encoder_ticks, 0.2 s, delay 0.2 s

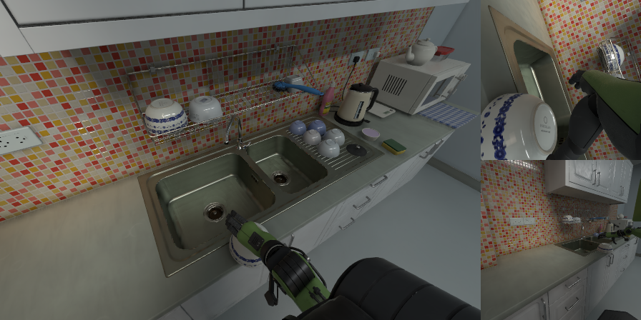R joints -32 15 139 -46 -24, 370 -213 100, 47 -36 -80, 82 50 26, 96, tips 15 -36 106, 21 130 107, 4 130 108, -13 131 104. Torso joints 771. Base. Head -29 43. Camera 123 -40 702, 64 -35 -68, -48 -88 0
1681,2216,3628,1529,1780,96,15,-36,106,21,130,107,4,130,108,-13,131,104,771,0,0,2048,1722,2537

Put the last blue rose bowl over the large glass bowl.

1761,2210,3630,1324,1929,96,15,-36,106,21,130,107,4,130,108,-12,131,104,771,0,0,2048,1723,2537
